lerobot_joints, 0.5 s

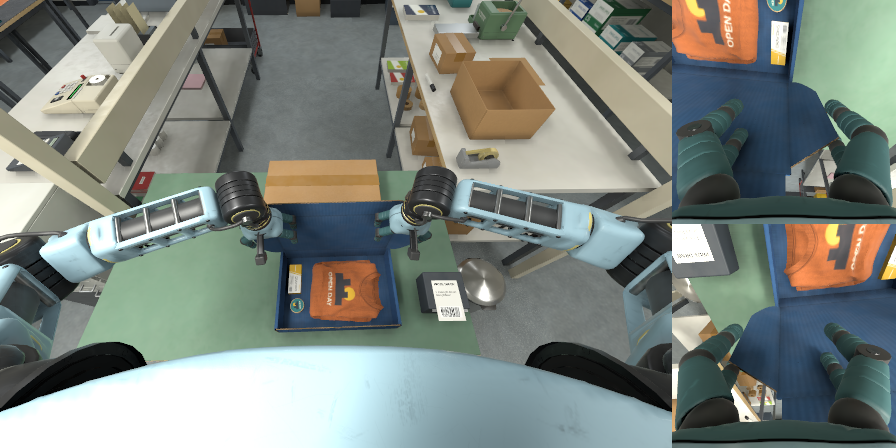R joints 55 51 -78 123 -127 83 163, 407 -155 262, 20 1 -98, 5 100 2, 84, tips 18 -51 131, 19 50 131, -19 51 130, -19 -54 130. L joints 46 50 -70 125 -132 89 166, 397 155 262, 20 1 -98, -12 99 -2, 85, tips 19 50 131, 19 -51 131, -19 -51 131, -19 55 130. Torso joints 919. Base. Head 0 60. Camera 120 0 802, 50 0 -87, 0 -100 0
{"right_j1.pos": 55.1, "right_j2.pos": 51.4, "right_j3.pos": -78.4, "right_j4.pos": 123.0, "right_j5.pos": -127.4, "right_j6.pos": 83.4, "right_j7.pos": 163.4, "right_grip.pos": 76, "right_thumb_x.pos": 18.5, "right_thumb_y.pos": -50.5, "right_thumb_z.pos": 131.1, "right_index_x.pos": 18.6, "right_index_y.pos": 50.0, "right_index_z.pos": 131.4, "right_middle_x.pos": -18.6, "right_middle_y.pos": 50.9, "right_middle_z.pos": 130.4, "right_ring_x.pos": -18.6, "right_ring_y.pos": -54.2, "right_ring_z.pos": 130.2, "left_j1.pos": 45.8, "left_j2.pos": 50.0, "left_j3.pos": -69.6, "left_j4.pos": 124.9, "left_j5.pos": -131.8, "left_j6.pos": 89.1, "left_j7.pos": 165.5, "left_grip.pos": 76, "left_thumb_x.pos": 18.6, "left_thumb_y.pos": 50.4, "left_thumb_z.pos": 131.4, "left_index_x.pos": 18.6, "left_index_y.pos": -50.5, "left_index_z.pos": 131.3, "left_middle_x.pos": -18.6, "left_middle_y.pos": -50.7, "left_middle_z.pos": 130.6, "left_ring_x.pos": -18.6, "left_ring_y.pos": 54.7, "left_ring_z.pos": 130.3, "t1.pos": 919.2, "forward.pos": 0.0, "left.pos": 0.0, "turn_left.pos": 0.0, "pan.pos": 0.0, "tilt.pos": 60.1}

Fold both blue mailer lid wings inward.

{"right_j1.pos": 54.2, "right_j2.pos": 49.9, "right_j3.pos": -78.1, "right_j4.pos": 123.5, "right_j5.pos": -128.4, "right_j6.pos": 84.7, "right_j7.pos": 169.3, "right_grip.pos": 76, "right_thumb_x.pos": 18.5, "right_thumb_y.pos": -50.8, "right_thumb_z.pos": 131.1, "right_index_x.pos": 18.6, "right_index_y.pos": 50.4, "right_index_z.pos": 131.3, "right_middle_x.pos": -18.6, "right_middle_y.pos": 52.3, "right_middle_z.pos": 129.9, "right_ring_x.pos": -18.6, "right_ring_y.pos": -40.6, "right_ring_z.pos": 132.3, "left_j1.pos": 45.0, "left_j2.pos": 48.2, "left_j3.pos": -69.3, "left_j4.pos": 125.2, "left_j5.pos": -132.8, "left_j6.pos": 90.5, "left_j7.pos": 171.2, "left_grip.pos": 76, "left_thumb_x.pos": 18.6, "left_thumb_y.pos": 50.7, "left_thumb_z.pos": 131.4, "left_index_x.pos": 18.6, "left_index_y.pos": -50.5, "left_index_z.pos": 131.5, "left_middle_x.pos": -18.6, "left_middle_y.pos": -52.5, "left_middle_z.pos": 130.1, "left_ring_x.pos": -18.6, "left_ring_y.pos": 38.6, "left_ring_z.pos": 131.9, "t1.pos": 919.2, "forward.pos": 0.0, "left.pos": 0.0, "turn_left.pos": 0.0, "pan.pos": -0.1, "tilt.pos": 60.1}
